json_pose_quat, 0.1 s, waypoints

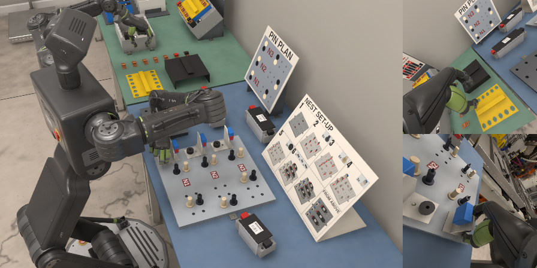R 263 -91 24, -12 6 -99, -43 -90 -1, 32, tips 16 23 124, 24 71 125, 6 70 125, -10 41 62, -21 39 58. L 445 375 219, 0 -1 -100, -94 35 0, 34, tips 15 -23 124, 24 -72 125, 6 -71 125, -10 -40 66, -21 -39 59. Base. Camera -231 -1077 1174, 41 60 -69, 82 -57 0
{"right": {"position": [0.263, -0.091, 0.024], "rotation": [0.018, -0.973, 0.219, 0.066], "gripper": 0.032, "thumb": [0.016, 0.023, 0.124], "index": [0.024, 0.071, 0.125], "middle": [0.006, 0.070, 0.125], "ring": [-0.010, 0.041, 0.062], "little": [-0.021, 0.039, 0.058]}, "left": {"position": [0.445, 0.375, 0.219], "rotation": [0.004, 0.571, -0.821, 0.005], "gripper": 0.034, "thumb": [0.015, -0.023, 0.124], "index": [0.024, -0.072, 0.125], "middle": [0.006, -0.071, 0.125], "ring": [-0.010, -0.040, 0.066], "little": [-0.021, -0.039, 0.059]}, "base": [0.000, 0.000, 0.000]}

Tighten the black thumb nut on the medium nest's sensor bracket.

{"right": {"position": [0.262, -0.090, 0.024], "rotation": [-0.001, -0.996, -0.081, 0.020], "gripper": 0.031, "thumb": [0.015, 0.024, 0.124], "index": [0.024, 0.070, 0.126], "middle": [0.006, 0.070, 0.126], "ring": [-0.010, 0.040, 0.066], "little": [-0.021, 0.039, 0.059]}, "left": {"position": [0.444, 0.374, 0.220], "rotation": [0.001, 0.569, -0.822, 0.006], "thumb": [0.015, -0.022, 0.124], "index": [0.024, -0.071, 0.125], "middle": [0.006, -0.072, 0.125], "ring": [-0.010, -0.040, 0.065]}}
